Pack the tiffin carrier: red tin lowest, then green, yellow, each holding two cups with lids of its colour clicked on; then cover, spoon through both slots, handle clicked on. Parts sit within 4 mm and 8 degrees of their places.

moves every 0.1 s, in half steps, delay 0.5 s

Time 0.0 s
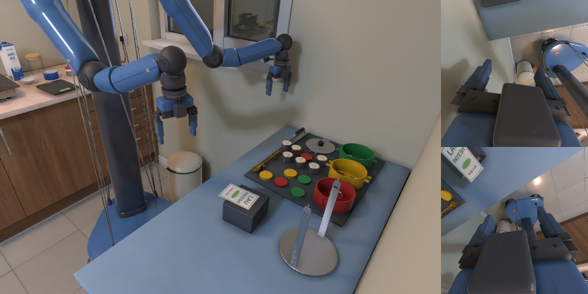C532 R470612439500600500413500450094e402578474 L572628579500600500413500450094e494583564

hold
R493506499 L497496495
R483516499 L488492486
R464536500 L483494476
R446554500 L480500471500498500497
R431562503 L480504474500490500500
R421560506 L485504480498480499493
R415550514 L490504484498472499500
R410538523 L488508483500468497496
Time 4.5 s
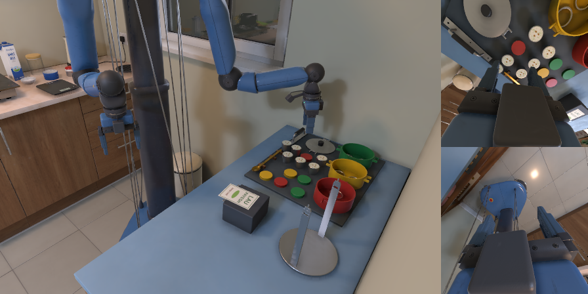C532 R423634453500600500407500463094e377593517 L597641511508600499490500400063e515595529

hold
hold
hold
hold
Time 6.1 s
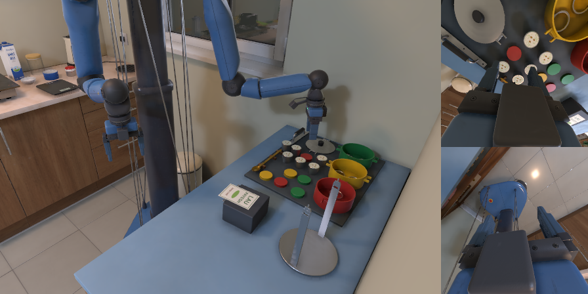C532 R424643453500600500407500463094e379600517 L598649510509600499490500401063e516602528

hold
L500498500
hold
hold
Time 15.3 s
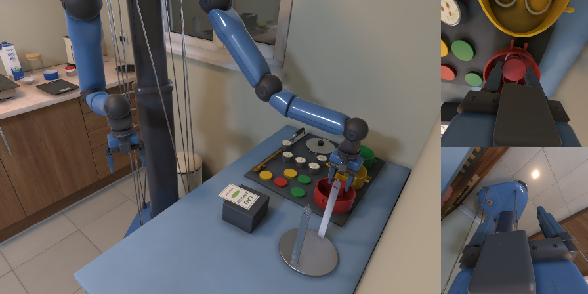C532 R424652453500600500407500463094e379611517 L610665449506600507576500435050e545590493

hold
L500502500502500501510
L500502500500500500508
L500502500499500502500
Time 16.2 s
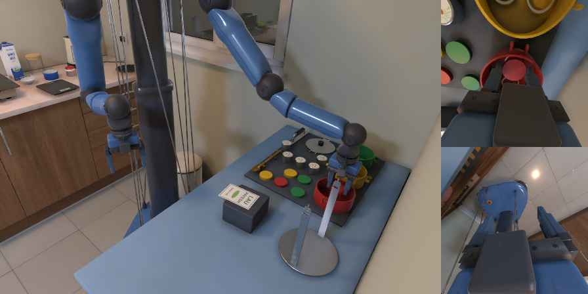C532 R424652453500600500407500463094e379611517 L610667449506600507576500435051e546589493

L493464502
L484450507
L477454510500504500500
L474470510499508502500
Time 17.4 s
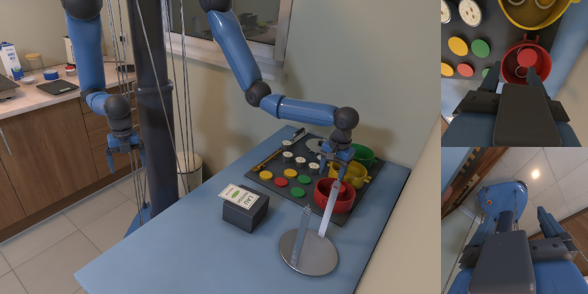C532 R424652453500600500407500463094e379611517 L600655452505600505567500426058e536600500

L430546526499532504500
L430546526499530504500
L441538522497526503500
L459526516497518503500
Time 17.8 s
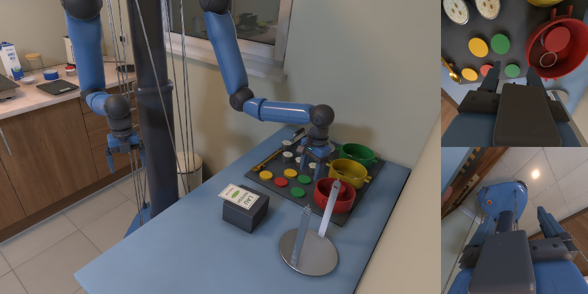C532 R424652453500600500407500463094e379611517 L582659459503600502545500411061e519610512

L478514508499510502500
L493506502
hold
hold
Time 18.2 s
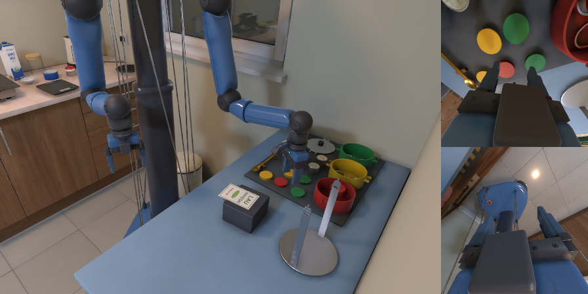C532 R424652453500600500407500463094e379611517 L567668464501600501523500403061e508614521

hold
hold
L499508502
L499516502
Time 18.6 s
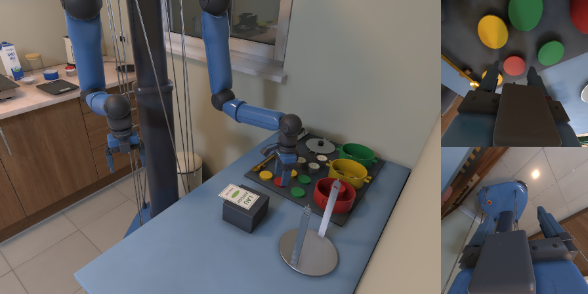C532 R424652453500600500407500463094e379611517 L563671466500600500517500401061e506614522

L500518500
L500516500
L500510500
hold
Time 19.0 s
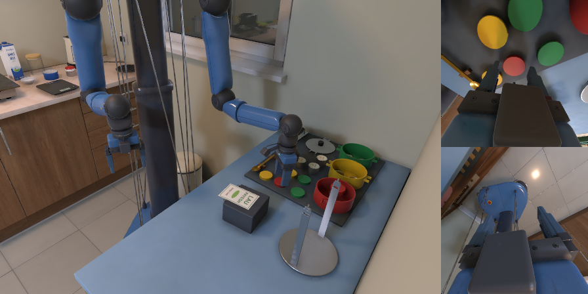C532 R424652453500600500407500463094e379611517 L563672466500600500517500401061e506614522

L500500500
L500500500500500500481
hold
hold
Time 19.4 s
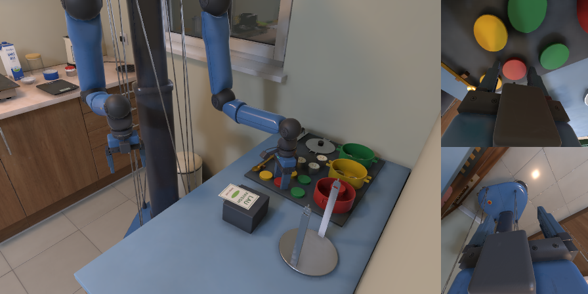C532 R424652453500600500407500463094e379611517 L563675466500600500517500401061e506614523

hold
hold
hold
hold
hold
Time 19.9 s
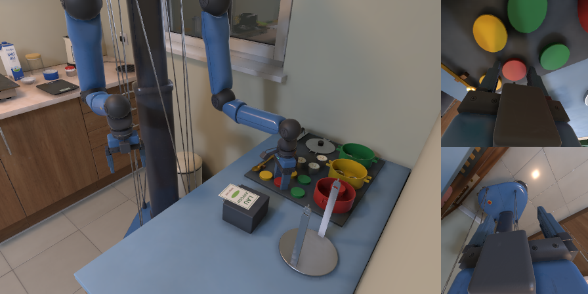C532 R424652453500600500407500463094e379611517 L563675466500600500517500401050e506614522

L500484500
L502466501
L513448506
L530438514
L556444527
L577460539
L589478546
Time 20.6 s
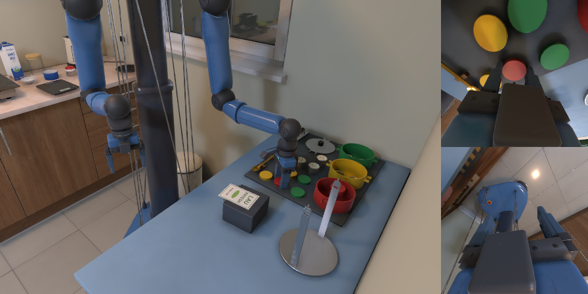C532 R424652453500600500407500463094e379611517 L563673466500600500517500401050e506614523

L592492545
L590496544
L584498542
L562498532
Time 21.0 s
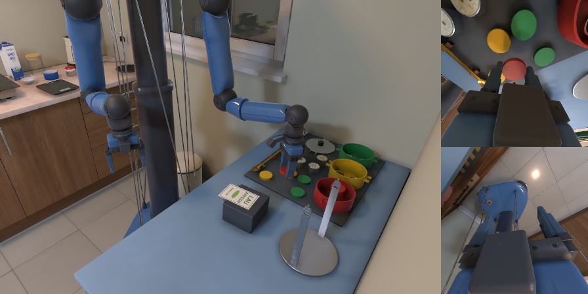C532 R424652453500600500407500463094e379611517 L572661470500600499517499401050e512613520

L538498520
L518500509
hold
hold
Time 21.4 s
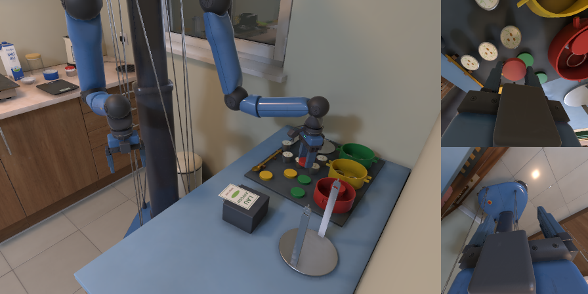C532 R424652453500600500407500463094e379611517 L591659480499600500517500401050e523610518

hold
L498512499
L498524499
L497532500
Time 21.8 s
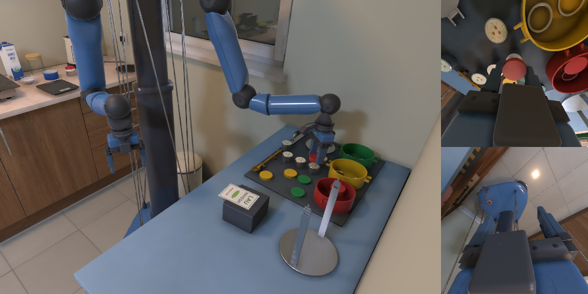C532 R424652453500600500407500463094e379611517 L599659484500600500517500401050e527609518

L499532502
L499530502
L500526500
L500524500
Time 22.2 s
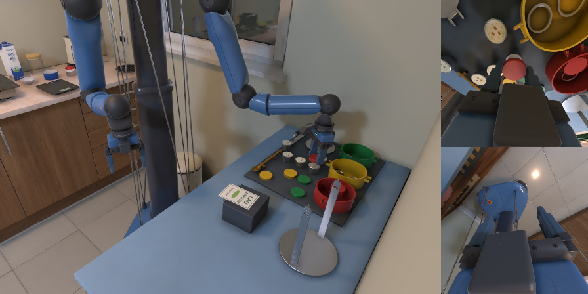C532 R424652453500600500407500463094e379611517 L599661484500600500517500401050e526609518

L500524500
L500526500
L500522500
L500504500
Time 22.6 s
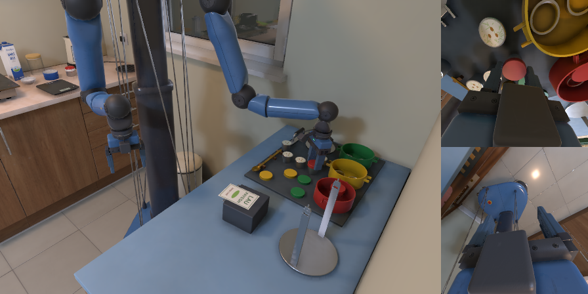C532 R424652453500600500407500463094e379611517 L598668484500600500517500401050e526609518

L500484500
L500448500
L500420497
L497426488
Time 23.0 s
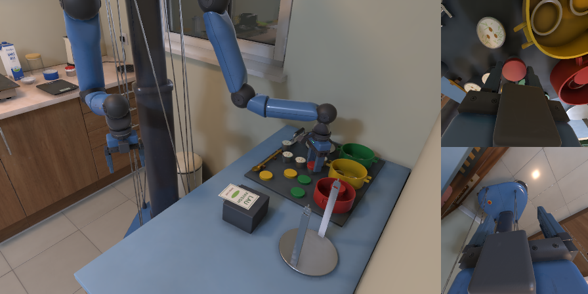C532 R423652453500600500407500463094e379611517 L598669484501600500517499401050e526609518

L498450478502498501500
L501472470502488501500
L504486460500478500500
L502494443500472500500
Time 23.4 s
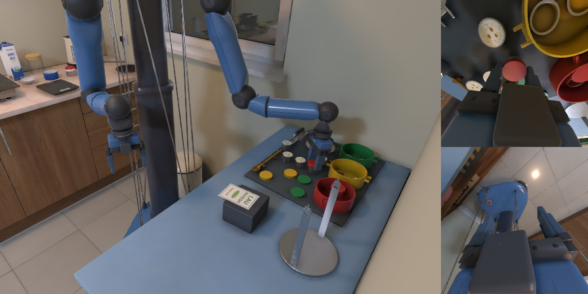C532 R424652453500600500407500463094e379611517 L599662484500600500517500401050e526609518

L502498427500466500500
L501498419500464500500
L501498416498464499500
L502498414498464499500
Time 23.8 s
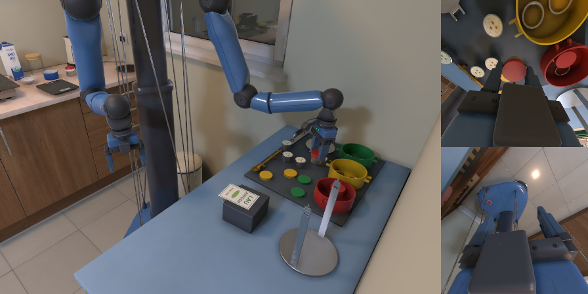C532 R424652453500600500407500463094e379611517 L598652479500600500523500403050e529607515

L502498414500464500500
L502498417498464499500
L502498424498468499500
L499498443499476502500
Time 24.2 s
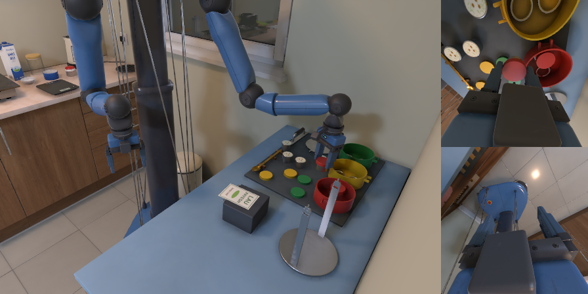C532 R424652453500600500407500463094e379611517 L599652463499600501547501412050e534602506

L500498464499484502500
L500500484498492499500
L500498497
hold
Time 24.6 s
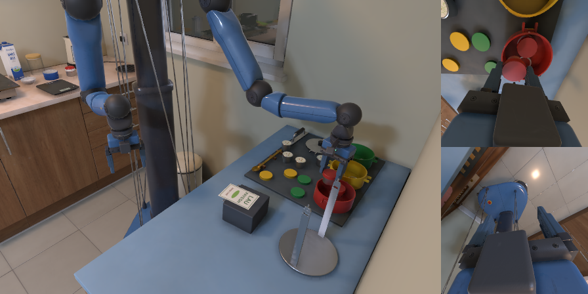C532 R424652453500600500407500463094e379611517 L600652444500600501569501428050e540595494

hold
L500500500
L500502500
L500510500
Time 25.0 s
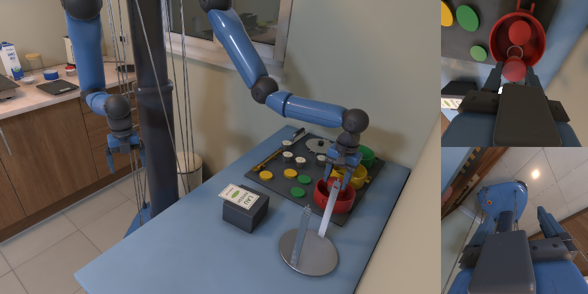C532 R424652453500600500407500463094e379611517 L600652437500600500576500435050e541592491

L500520500
L500538500
L500552500
L500550500
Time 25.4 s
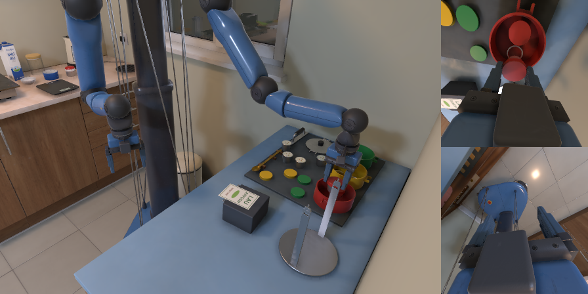C532 R424652453500600500407500463094e379611517 L600652437500600500576500435050e541592491

L500538500
L500528500
L499520502
L499510502
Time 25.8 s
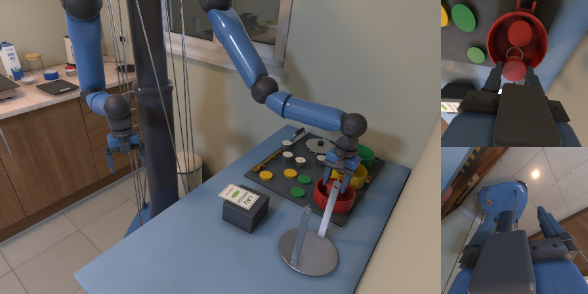C532 R424652453500600500407500463094e379611517 L600659437500600500576500435050e542591491

hold
hold
hold
L500498500500500500510
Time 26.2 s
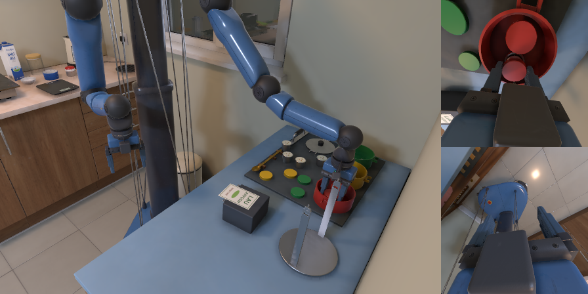C532 R424652453500600500407500463094e379611517 L600667437500600500576500435050e543590490

L500498500500500500507
hold
hold
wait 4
L500492500
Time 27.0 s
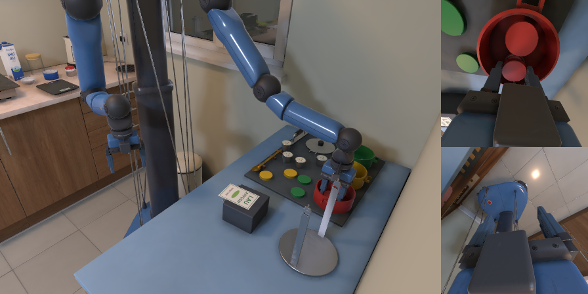C532 R424652453500600500407500463094e379611517 L600668437500600500576500435050e543590490

L500476500
L497460507500500500496
L491450521
L482462542500500500475
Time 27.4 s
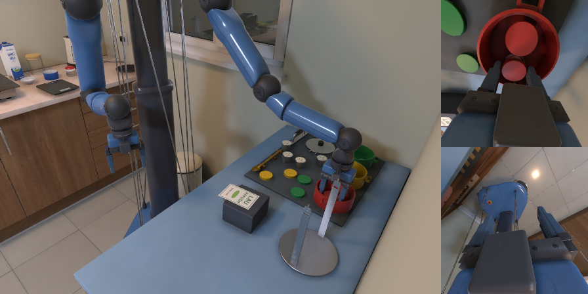C532 R424652453500600500407500463094e379611517 L600668437500600500576500435057e543590490

L471490564
L471510569502500501485
L477514554
L488510531
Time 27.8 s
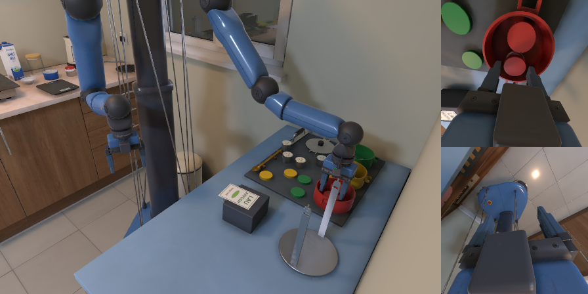C532 R424652453500600500407500463094e379611517 L599660439500600500576500435053e540593493

hold
L499500502
hold
hold
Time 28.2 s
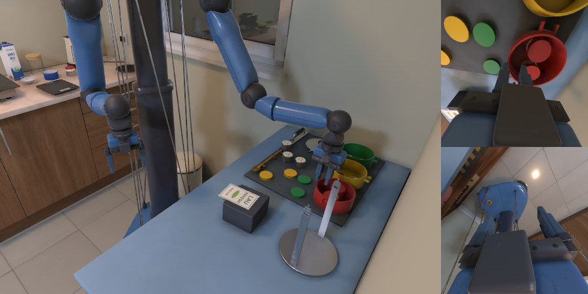C532 R424652453500600500407500463094e379611517 L594660452500600500576500435024e532602503

L500514500
L500526500
L500534500
L500536500
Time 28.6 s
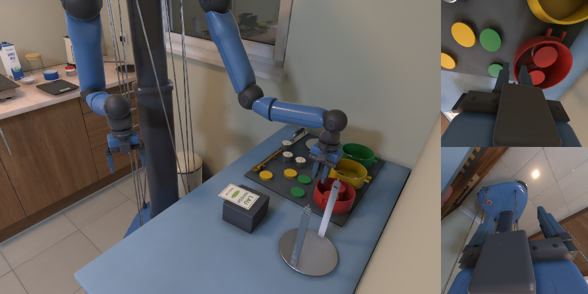C532 R424652453500600500407500463094e379611517 L593660453500600500576500435024e531603504

L500532500
L500524500
L500512500
hold
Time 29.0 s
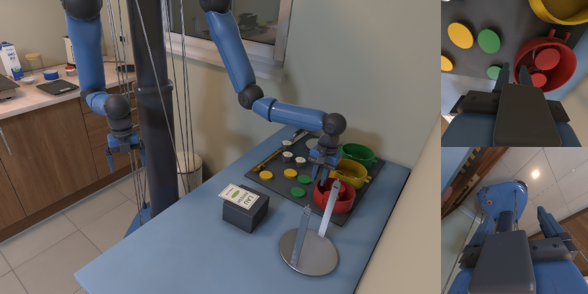C532 R424652453500600500407500463094e379611517 L593664453500600500576501435024e531603504

hold
L498500499500500500476
hold
L500500500
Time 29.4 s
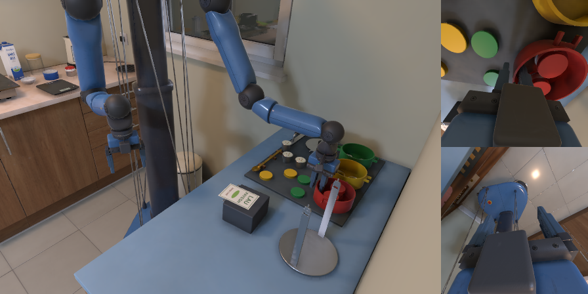C532 R424652453500600500407500463094e379611517 L593671453500600500576501435024e532603503

hold
hold
hold
hold
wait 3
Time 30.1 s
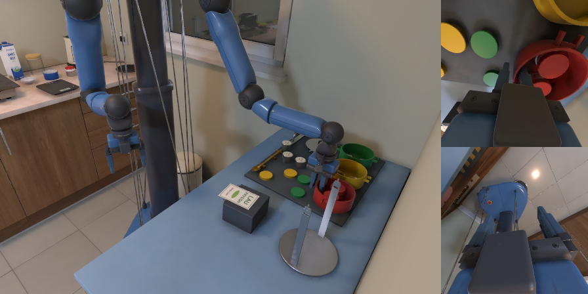C532 R424652453500600500407500463094e379611517 L593671453500600500576501435024e532603503

hold
hold
L500484500
L500466500
L500436500
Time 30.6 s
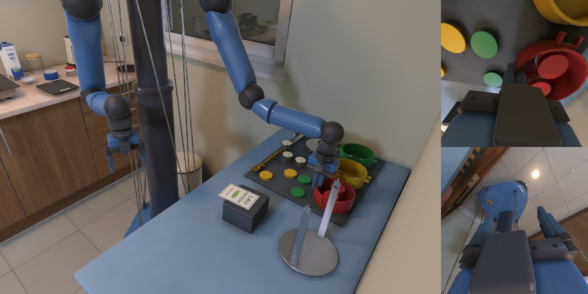C532 R424652453500600500407500463094e379611517 L593671453500600500576501435007e532603503

L500410500
L500398500
L501398496498500499500
L500404477495500496500
L499412456494500495500
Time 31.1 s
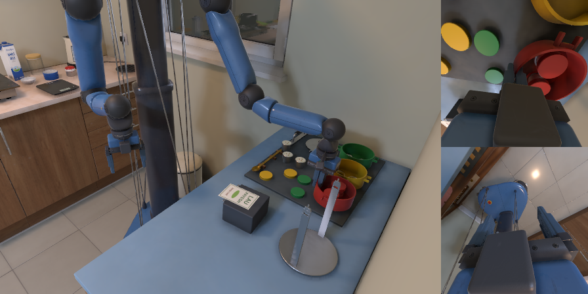C532 R424652453500600500407500463094e379611517 L593664453499600501576501435007e531603504

L497422436491502492500
L496428422489504488500
L494432418487504487500
L494432418486502489500
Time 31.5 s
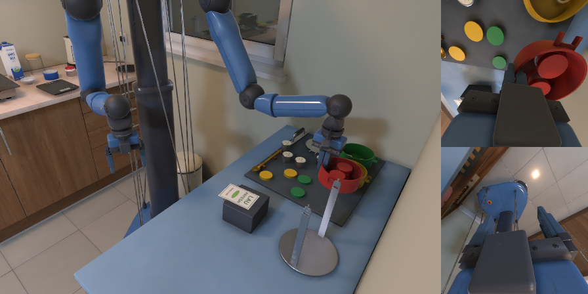C532 R424652453500600500407500463094e379611517 L593642451501600499576499435007e533602502

L495432419486502489500
L493434420489502488500
L476444424492502491500
L454458432494504495500
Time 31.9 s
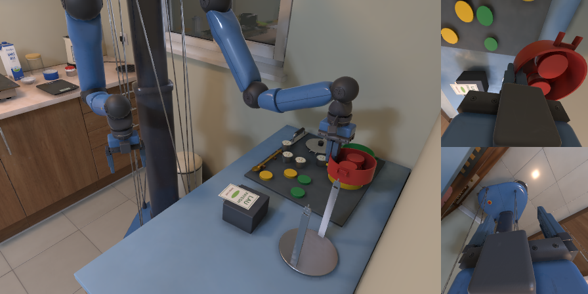C532 R424652453500600500407500463094e379611517 L592627436507599492574489434007e535597493

L433478443498504499500
L415490452502502501500
L407496456505502504500
L409498457506504502500
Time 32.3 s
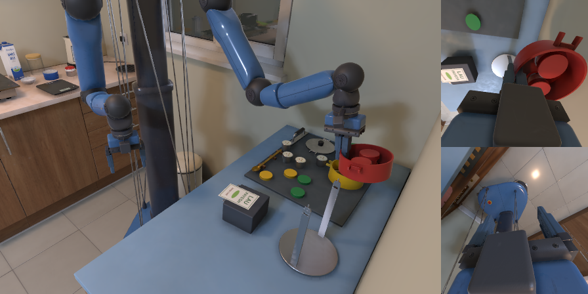C532 R424652453500600500407500463094e379611517 L590613418514598485572479434007e536590483

L422500463504504501500
L440504472503502503500
L467508484
L489512494
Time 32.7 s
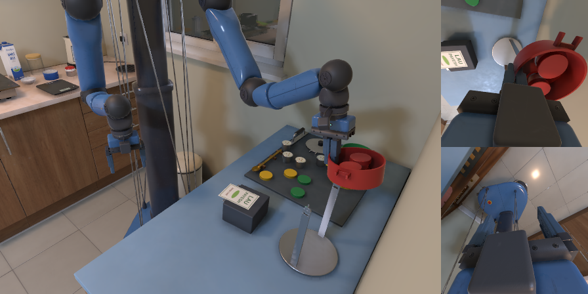C532 R424652453500600500407500463094e379611517 L573611406513598486571481432007e529588477

L499510502
L499502502
hold
hold
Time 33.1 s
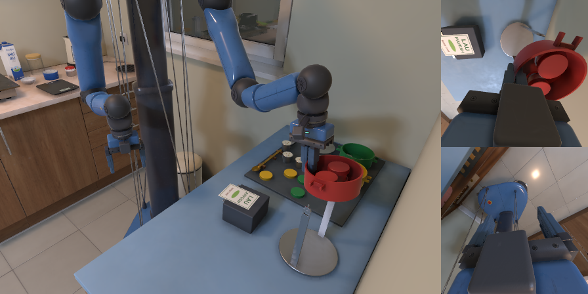C532 R424652453500600500407500463094e379611517 L560612400511599489570485430007e523587472

hold
hold
L499502502500500500500
L496508505503498503500
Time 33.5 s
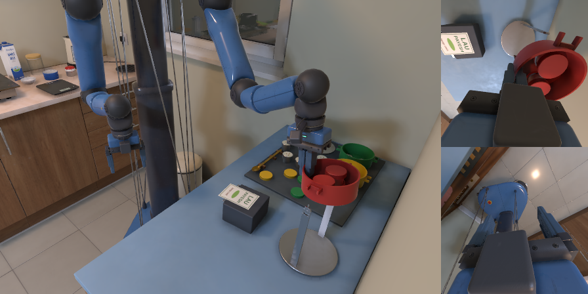C532 R424652453500600500407500463094e379611517 L560614400511599489570485430007e523588473

L496518505509498508500
L497528503511500512500
L497530503510500510500
L497530503508500506500
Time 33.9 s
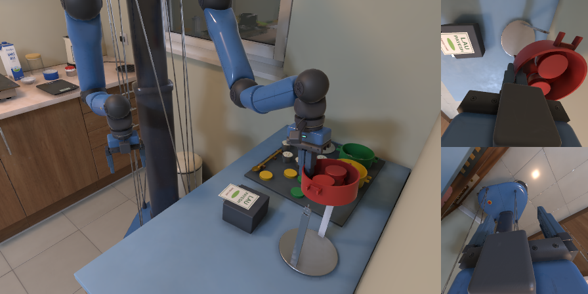C532 R424652453500600500407500463094e379611517 L559614400510599489570485430007e523588473

L499528502
L500528500
L499530502
L499538502
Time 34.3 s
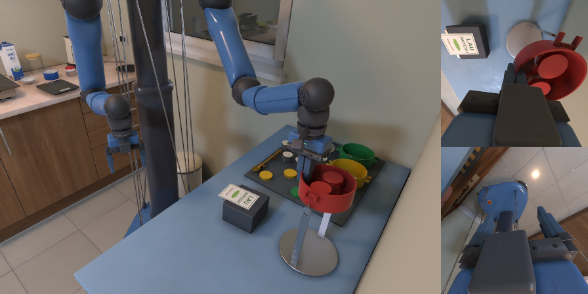C532 R424652453500600500407500463094e379611517 L559620400503600497571496430007e525585471

L500560500
L500582500
L500592500
L500594500
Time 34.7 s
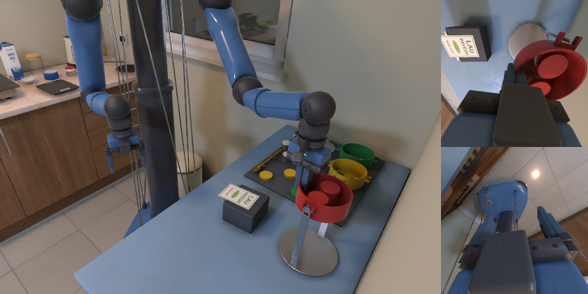C532 R424652453500600500407500463094e379611517 L558627400501600499571498429007e524586472

L500594500
L500590500
L500576500
L500558500
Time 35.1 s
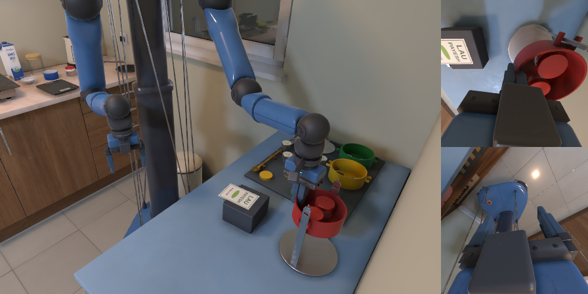C532 R424652453500600500407500463094e379611517 L558644400501600500571499430007e524588473

L501538498
L500522500
L500510500
hold
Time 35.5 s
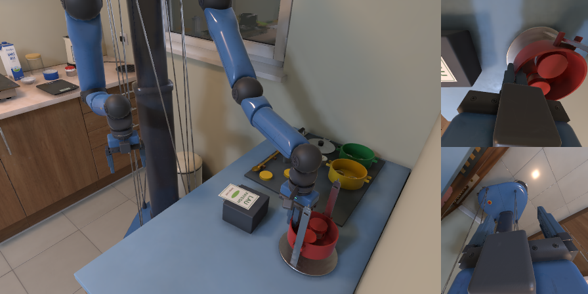C532 R424652453500600500407500463094e379611517 L558665401501600500571499429007e525585471

hold
hold
L498502499500500500514
hold
